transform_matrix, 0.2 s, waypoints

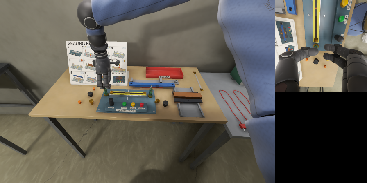R 678 129 127, 0 1 -100, -99 12 0, 14, tips 0 -19 159, 15 18 160, -15 18 160. Base. Head -4 43. Camera 139 -8 574, 72 -5 -69, -7 -100 0
matrix: -0.117 -0.993 0.001 0.678 -0.993 0.117 0.010 0.129 -0.010 0.000 -1.000 0.127; gripper: 0.014; thumb: 0.000 -0.019 0.159; index: 0.015 0.018 0.160; middle: -0.015 0.018 0.160
base: 0.000 0.000 0.000
head: -0.070 0.758

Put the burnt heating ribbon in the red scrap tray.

matrix: -0.117 -0.993 -0.004 0.684 -0.993 0.117 0.003 0.075 -0.003 0.005 -1.000 0.125; thumb: 0.000 -0.019 0.158; middle: -0.015 0.017 0.159
